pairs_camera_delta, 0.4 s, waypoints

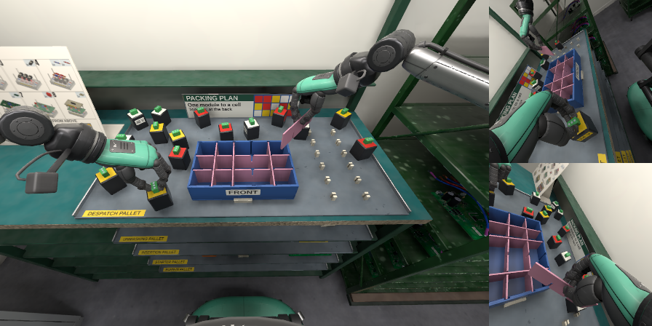R 151 -119 496, -2 59 81, -75 -55 38, 0, tips 15 39 124, 24 53 125, 6 53 125, -10 43 57, -22 42 52. L -212 52 433, -1 66 75, -91 30 -28, 9, tips 15 -35 124, 23 -59 125, 6 -59 125, -10 -43 56, -22 -42 51. Base. Head -1 43. Camera 462, 0 -66 -75

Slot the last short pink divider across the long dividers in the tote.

R: position x=-89 y=+36 z=-31 rotation rx=+1.2 ry=-20.5 rz=-22.8 thumb thumb_x=-1 thumb_y=+5 thumb_z=-2 index index_x=-1 index_y=-2 index_z=-1 middle middle_x=+0 middle_y=-3 middle_z=-1 ring ring_x=+0 ring_y=+0 ring_z=+1 little little_x=+1 little_y=-1 little_z=+1 | L: position x=+0 y=+0 z=+0 grip=-9 thumb thumb_x=+3 thumb_y=-21 thumb_z=-9 index index_x=-2 index_y=+10 index_z=-4 middle middle_x=-1 middle_y=+10 middle_z=-5 ring ring_x=+0 ring_y=+0 ring_z=+0 little little_x=+0 little_y=+0 little_z=+0 | base forward=+0 left=+0 turn_left=+0.0
